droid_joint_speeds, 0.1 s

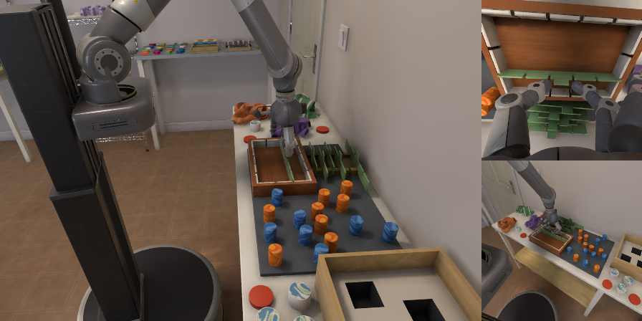R joints -18 44 -30 113 35 36 -130, 571 -64 919, 7 0 -100, 22 97 2, 37, tips 0 -31 176, 30 121 160, 0 29 178, -30 121 160. Torso joints 865. Camera 198 -930 1453, 20 82 -53, 97 -26 -4

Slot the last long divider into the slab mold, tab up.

[-0.03, 0.03, -0.14, -0.33, -0.32, 0.38, 0.14, 0.75, 0.000, 0.000, 0.000, 0.000, 0.000, 0.000, 0.000, 0.000, 0.000, 0.000, 0.000, 0.000, -0.001]
